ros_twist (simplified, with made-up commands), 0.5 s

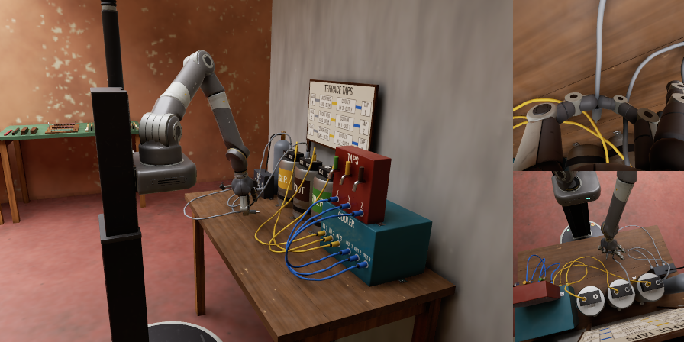R 452 162 54, 17 -1 -99, 46 88 7, 0, tips 0 -14 157, 30 117 163, 0 7 159, -30 118 162. Base. Camera -150 -1258 696, 40 87 -28, 91 -41 2

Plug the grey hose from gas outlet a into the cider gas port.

twist: {linear: {x: 0.000, y: -0.001, z: 0.016}, angular: {x: 0.00, y: 0.00, z: 0.00}}
gripper: {position: 0.000}
thumb: {thumb_x: 0.000, thumb_y: -0.004, thumb_z: 0.003}
index: {index_x: 0.000, index_y: -0.024, index_z: 0.016}
middle: {middle_x: 0.000, middle_y: 0.006, middle_z: 0.007}
ring: {ring_x: 0.000, ring_y: -0.025, ring_z: 0.017}
cmd_vel: {linear: {x: 0.000, y: 0.000}, angular: {z: 0.000}}
